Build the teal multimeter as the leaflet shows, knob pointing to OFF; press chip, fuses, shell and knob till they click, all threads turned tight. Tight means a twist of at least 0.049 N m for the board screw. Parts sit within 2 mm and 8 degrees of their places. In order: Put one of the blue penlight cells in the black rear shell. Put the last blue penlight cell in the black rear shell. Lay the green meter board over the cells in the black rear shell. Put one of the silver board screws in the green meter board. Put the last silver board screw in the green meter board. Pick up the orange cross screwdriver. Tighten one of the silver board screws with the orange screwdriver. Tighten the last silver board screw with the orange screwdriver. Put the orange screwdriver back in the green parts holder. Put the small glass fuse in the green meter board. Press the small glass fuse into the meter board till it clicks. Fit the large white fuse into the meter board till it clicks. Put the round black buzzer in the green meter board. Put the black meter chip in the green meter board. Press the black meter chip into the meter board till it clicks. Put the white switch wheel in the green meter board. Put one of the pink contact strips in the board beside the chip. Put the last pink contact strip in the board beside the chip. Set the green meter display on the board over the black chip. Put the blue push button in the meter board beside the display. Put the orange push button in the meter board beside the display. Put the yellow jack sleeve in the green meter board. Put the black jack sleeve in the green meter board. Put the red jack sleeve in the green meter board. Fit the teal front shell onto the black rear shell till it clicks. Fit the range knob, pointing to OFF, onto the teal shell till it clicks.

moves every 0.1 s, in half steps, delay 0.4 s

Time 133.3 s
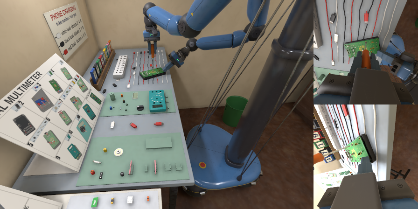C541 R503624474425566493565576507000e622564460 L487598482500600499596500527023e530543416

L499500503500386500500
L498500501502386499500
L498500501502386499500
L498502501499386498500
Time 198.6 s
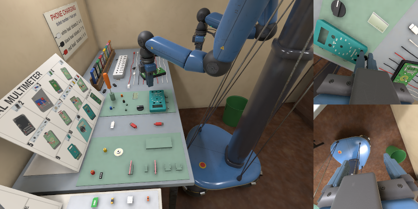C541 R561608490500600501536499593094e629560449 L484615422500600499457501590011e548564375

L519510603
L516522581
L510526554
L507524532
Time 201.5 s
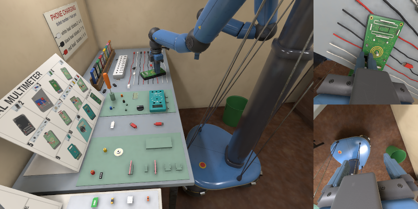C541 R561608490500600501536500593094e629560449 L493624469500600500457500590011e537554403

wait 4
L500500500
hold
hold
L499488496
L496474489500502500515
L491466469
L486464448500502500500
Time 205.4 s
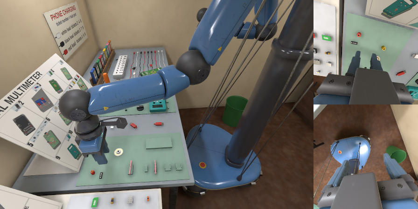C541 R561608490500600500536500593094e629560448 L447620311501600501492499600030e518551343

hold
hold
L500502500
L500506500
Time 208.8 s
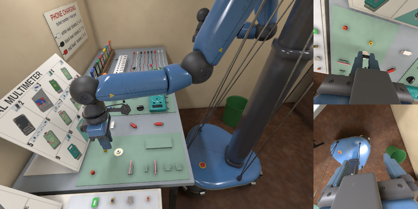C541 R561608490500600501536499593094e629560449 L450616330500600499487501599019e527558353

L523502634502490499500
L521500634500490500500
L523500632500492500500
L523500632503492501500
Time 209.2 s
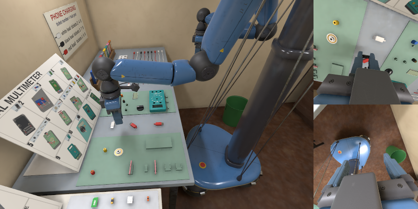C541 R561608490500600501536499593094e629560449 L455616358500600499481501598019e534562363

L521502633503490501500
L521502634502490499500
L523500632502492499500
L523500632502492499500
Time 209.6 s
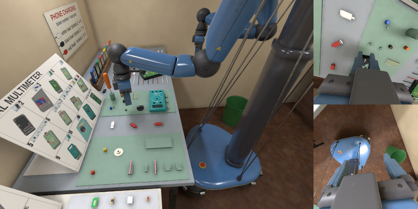C541 R561608490500600501536499593094e629560449 L460616387500600499475501597019e538562370

L521500634502492499500
L521500634502492499500
L523498632502490499500
L521500628502490499500
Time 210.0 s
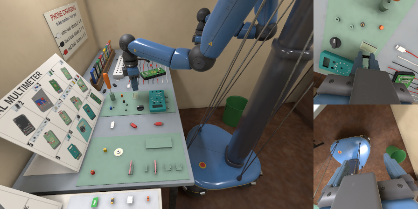C541 R561608490500600501536499593094e629560449 L466616420500600499467501594019e534560382

L520508612501492502500
L516516590
L510524560502496499500
L506524534
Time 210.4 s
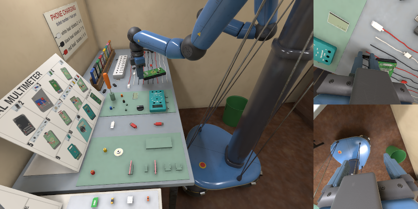C541 R561608490500600501536499593094e629560449 L470616445500600499462501592019e530555393

L501516515
L499504504
hold
hold
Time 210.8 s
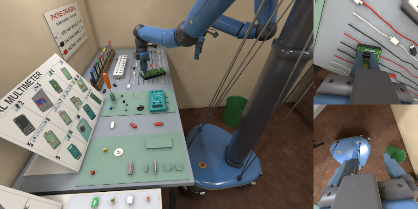C541 R561608490500600501536499593094e629560449 L473620465500600499458501591019e526547406

hold
L500502500
L500506500
L500508500
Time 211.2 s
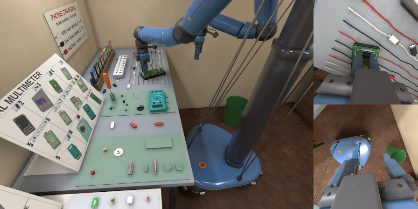C541 R561608490500600501536499593094e629560448 L473622466500600500457500590019e525546408

L502510499
L502510499
L500508500
L500506500
L500502500
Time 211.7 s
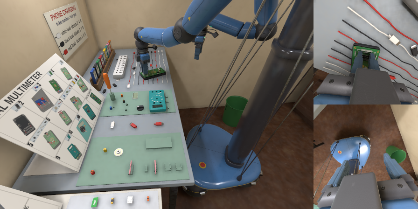C541 R561608490500600501536500593094e629560449 L473623467500600500457500590019e524545408

hold
hold
L500502500500500500510
L500502500500500500504
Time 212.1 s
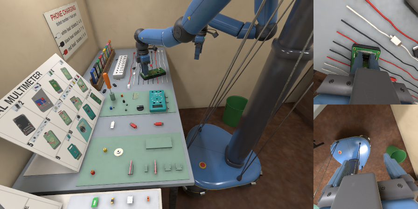C541 R561608490500600501536500593094e629560449 L474625467500600500457500590019e524545408

L500498500
L500494500
L500494500
L500496500
hold
L500498500500500500477
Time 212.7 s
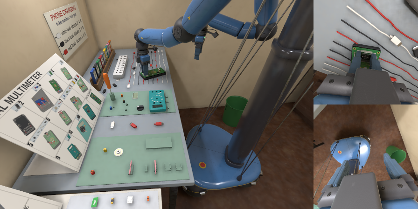C541 R561608490500600501536500593094e629560448 L474624467500600500457500590023e524545409

hold
hold
hold
hold
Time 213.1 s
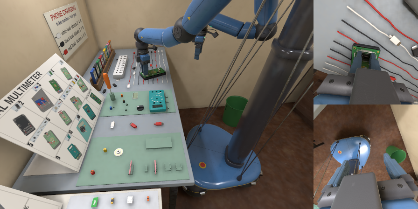C541 R561608490500600501536500593094e629560449 L474624467500600500457500590009e524545408

L500504500
L500508500
L502510499
L502514499
R498500501 L502518499
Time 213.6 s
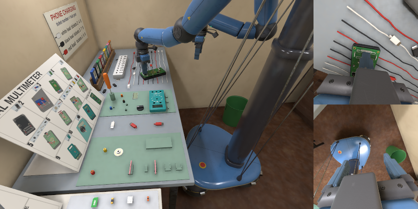C541 R561608490500600501536500593094e629560449 L473624467500600500457500590000e524545408

L501522497
L501522497
L501524497
hold
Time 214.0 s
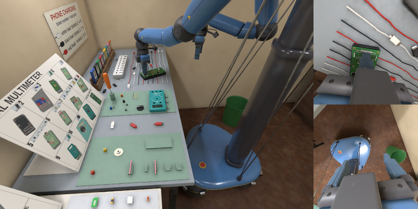C541 R561607490500600501536499593094e629560448 L473624467500600500457500590000e524544409

hold
L502512499
L501498497
L500476494
L500456487500500500526
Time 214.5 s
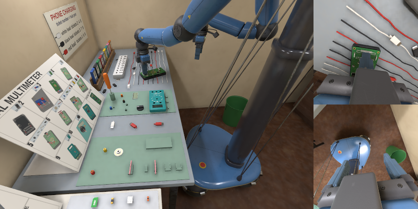C541 R562607489500600501536499593094e629560449 L473624467500600500457500590000e524544409

L499460466
L495478443
L490490417
L487498396
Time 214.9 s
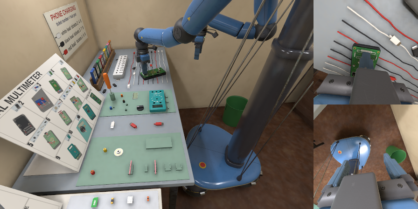C541 R561608490500600500536500593094e629561449 L473622466501600500457500590000e525546408

L485502384
L485502378
L486502374
L486500374
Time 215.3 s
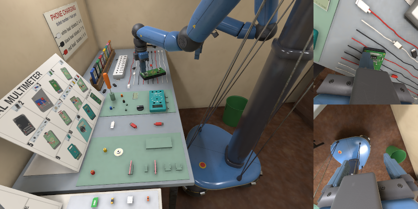C541 R561607490500600500536500593094e629560449 L472616455500600500457500590002e529552398

L486500376
L484502376
L484502374
L484500374
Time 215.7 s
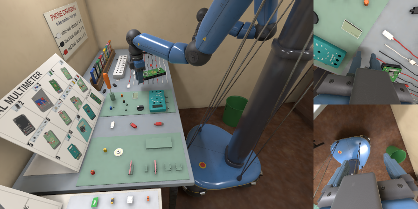C541 R561608490500600500536500593094e629560449 L469616428500600500457500590026e535560383

L484500374
L484500374
L484500374
L484500374
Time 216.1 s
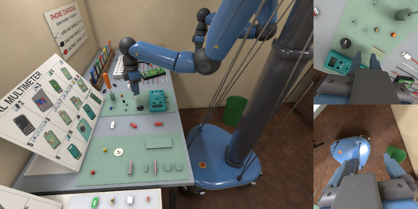C541 R561608490500600500536500593094e629560449 L465616397500600501457500590026e541563371

L484500374
L482500377
L482502377
L484506381
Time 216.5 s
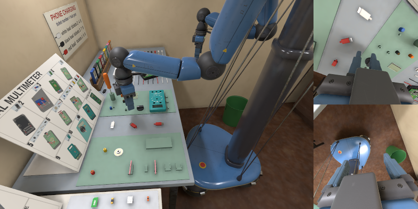C541 R561608490500600500536500593094e629560449 L462616370500600501457500590026e541563365

L487518396
L489532419
L492536446
L496528470
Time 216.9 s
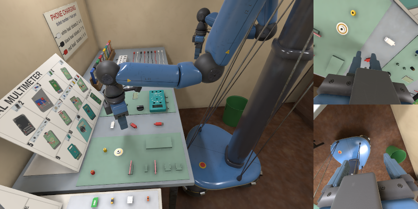C541 R561608490500600500536500593094e629560449 L459617346500600501457500590026e537562360

L498514488
L499502496
hold
hold
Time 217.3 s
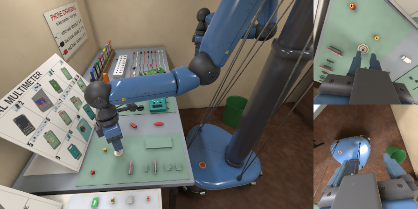C541 R561608490500600501536500593094e629560449 L456623328501600501457500590026e532560354

L500504500
L500508500
L500514500
L500516500
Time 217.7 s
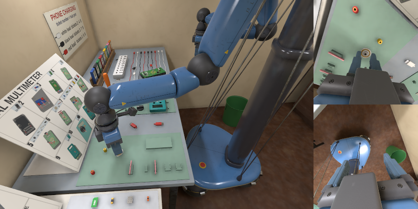C541 R561608490500600500536500593094e629560449 L456624326500600500457500590026e531560353

L500514500
L500508500
L500504500
hold
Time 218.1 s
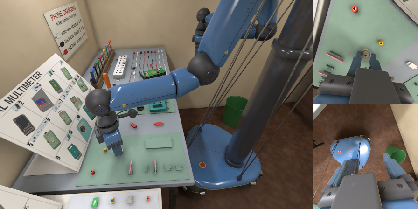C541 R561608490500600501536499593094e629560449 L456627326500600500457500590026e531560353

hold
L500500500500500500484
hold
hold
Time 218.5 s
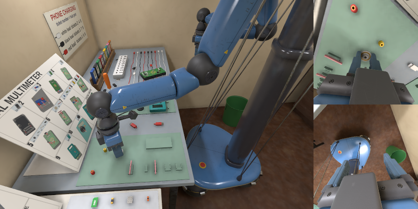C541 R561608490500600501536499593094e629560449 L456628326500600500457500590026e531560353

hold
hold
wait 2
L502498499500500500496
hold
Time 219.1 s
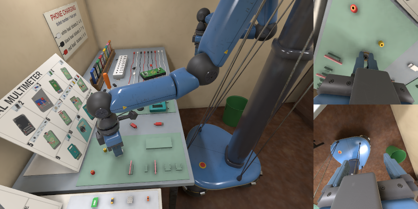C541 R561608490500600501536499593094e629560449 L456628326500600500457500590013e531560353

L500500500
hold
L500498500
L501486504
L503472509
L506454530
L511442556
L517454585
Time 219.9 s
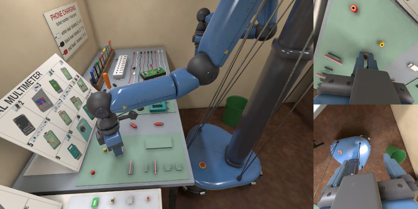C541 R561608490500600501536499593094e629560449 L456628326500600500457500590013e531560353

L522474607
L525488620
L526496629
L528502630
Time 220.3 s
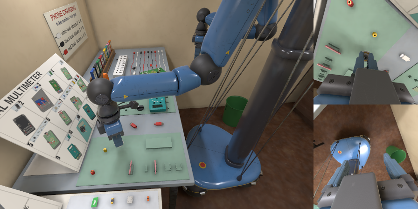C541 R561608490500600501536499593094e629560449 L458619333500600500457500590013e534561356

L528502630
L527500631
L527500631
L527502632
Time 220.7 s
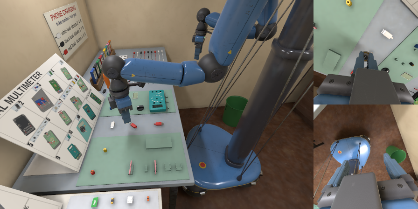C541 R561608490500600501536499593094e629560449 L463615358500600499457501590013e542564363

L527502632
L527500632
L527500631
L527500631
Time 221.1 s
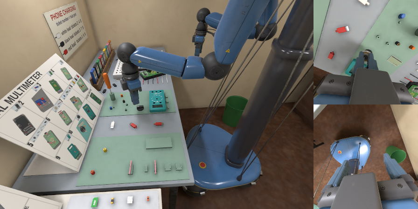C541 R561608490500600501536499593094e629560449 L469615390500600499457501590013e546564370

L527500631
L527500632
L527500632
L527500631
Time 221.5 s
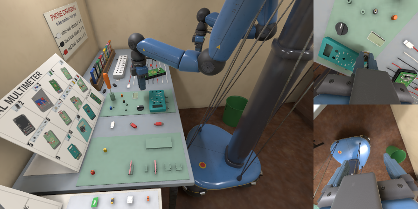C541 R561608490500600501536499593094e629560449 L475615416500600499457501590013e543563376

L526500629
L524500610
L518504589
L513514561
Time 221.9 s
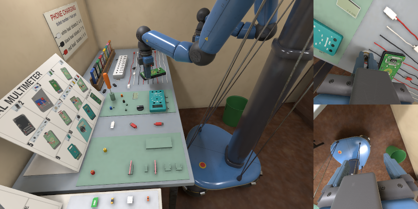C541 R561608490500600501536499593094e629560449 L481616444500600499457501590013e538559389

L507518533
L503514514
hold
hold
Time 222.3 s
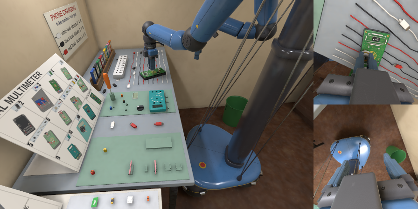C541 R561608490500600501536499593094e629560449 L486616468500600499457501590013e533551404

hold
hold
L498502501
L498508501500498500500
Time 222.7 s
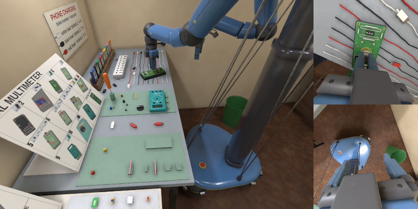C541 R561608490500600501536499593094e629560449 L487619473500600500457500590013e532549408

L500512500
L502518499
L500520500
L500514500
L500508500
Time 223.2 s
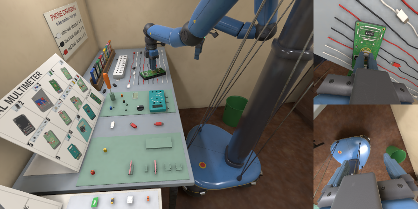C541 R561608490500600500536500593094e629560449 L486620473500600500456500590013e532548408

hold
L500502500
hold
hold
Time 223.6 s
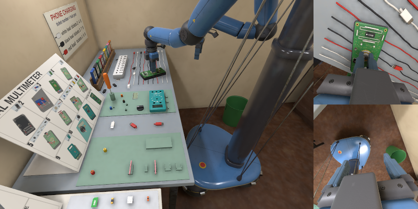C541 R561608490500600501536499593094e629560449 L486624473500600500456500590013e531548409

L500500500500500500510
L500500500500500500504
hold
hold
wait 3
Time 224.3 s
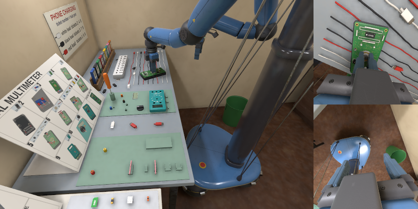C541 R561608490500600501536500593094e629560449 L486624473500600500456500590013e531548409

hold
L501486496
L499472492
L497464473500502500500
L496464451500504500540
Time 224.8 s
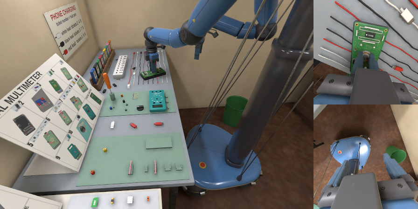C541 R561608490500600500536500593094e629560449 L486624473500600500456500590017e531548409

L493478420500506500540
L491492395500508500540
L491500378500510500533
L490502368500510500500
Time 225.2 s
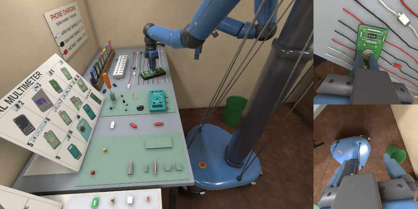C541 R561608490500600500536500593094e629560449 L486617467500600500458500591017e534552403

L489502366498510501500
L489500366497512499500
L489500366497512499500
L487502367498510501500
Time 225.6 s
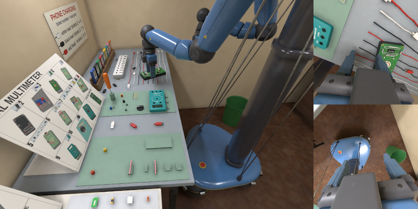C541 R561608490500600500536500593094e629560449 L484616445500600501463499593057e539559390

L489502364498510501500
L489502364498510501500
L489502364498510501500
L489500366498512501500
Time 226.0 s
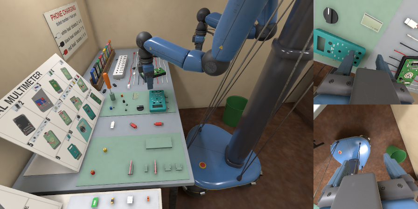C541 R561608490500600500536500593094e629560449 L481616413500600501472499596060e550565372

L487500367498512501500
L489502364497510499500
L489500364497510499500
L487500365498510501500
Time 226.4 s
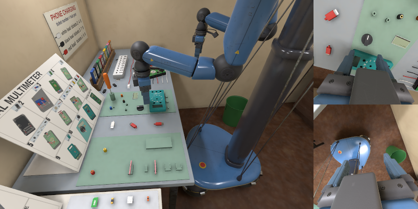C541 R561608490500600500536500593094e629560449 L479616383500600501480499598060e557566366

L489500364498510501500
L489500364498510501500
L487500367498510501500
L489502370496510501500
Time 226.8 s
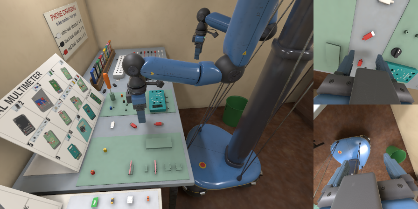C541 R561608490500600500536500593094e629560449 L477616358500600501487499599060e556566364

L490514385496510499500
L493524407497508499500
L495528436
L496528463498502501500
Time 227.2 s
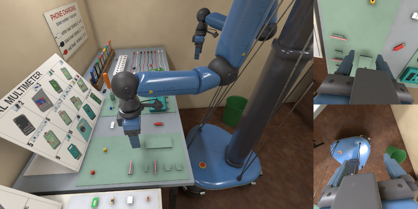C541 R561608490500600500536500593094e629560449 L474616329500600501494499600060e549565359

L499518484
hold
hold
hold
